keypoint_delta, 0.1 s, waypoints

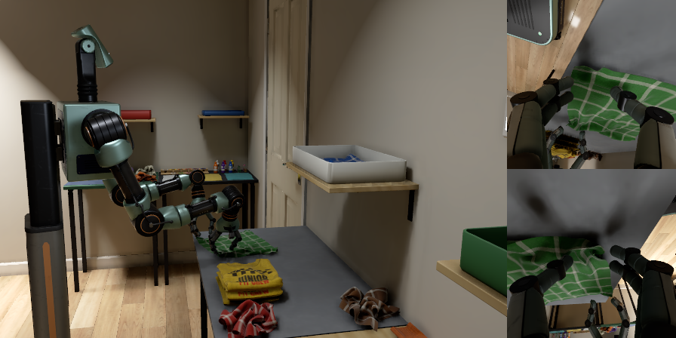R -112 611 1653, -17 93 33, -94 -6 -33, 50, tips 0 -34 145, 12 33 147, -12 32 146. L -208 612 1843, 17 93 -33, 75 9 65, 49, tips 0 34 145, 12 -32 147, -12 -33 147. Base. Camera 1413, 0 18 98, 100 -1 0

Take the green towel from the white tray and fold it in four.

R507478493505500502497500499t500499500i500501500m500501499 L498478510504501502497500496t500500500i500498500m500500500 B500499500
